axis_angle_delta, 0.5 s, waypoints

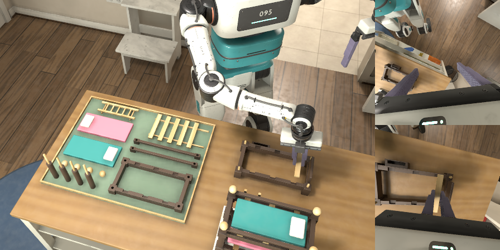R 576 -10 95, 7 17 -98, 56 81 17, 17. L 380 280 333, 0 0 -100, 0 100 0, 128. Base. Camera 1118 -606 1235, -57 19 -80, 31 95 0

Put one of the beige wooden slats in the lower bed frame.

right position: 0.1 0.0 -3.3; rotation: -0.81 0.58 -0.09 0.3; gripper: 0.7
left position: 0.0 0.0 0.0
base: 0.0 0.0 0.0
